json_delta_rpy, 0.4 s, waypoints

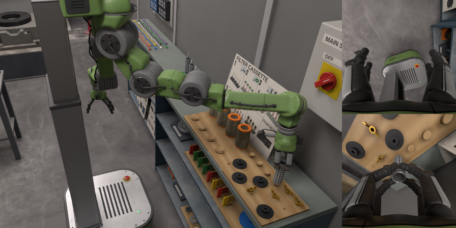R 566 -571 870, 9 -8 -99, 65 76 0, 1, tips 19 -8 145, 18 9 145, -18 10 145, -18 -11 145. L 74 432 576, 0 0 -100, 93 -36 0, 126, tips 18 74 147, 18 -74 147, -18 -74 147, -18 74 147. Base. Camera -114 -1151 1622, 32 76 -57, 93 -36 3

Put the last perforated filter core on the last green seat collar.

{"right": {"position": {"x": -11.4, "y": 34.8, "z": 51.6}, "rotation": {"roll": -0.1, "pitch": 0.0, "yaw": 0.0}, "grip": 0.00, "thumb": {"thumb_x": -0.8, "thumb_y": 7.0, "thumb_z": -3.5}, "index": {"index_x": 0.0, "index_y": -12.5, "index_z": -6.2}, "middle": {"middle_x": 0.0, "middle_y": -11.4, "middle_z": -5.2}, "ring": {"ring_x": 0.0, "ring_y": 12.2, "ring_z": -5.2}}, "left": {"position": {"x": -0.1, "y": 0.2, "z": -0.2}}, "base": {"forward": 0.0, "left": -0.1, "turn_left": 0.0}}
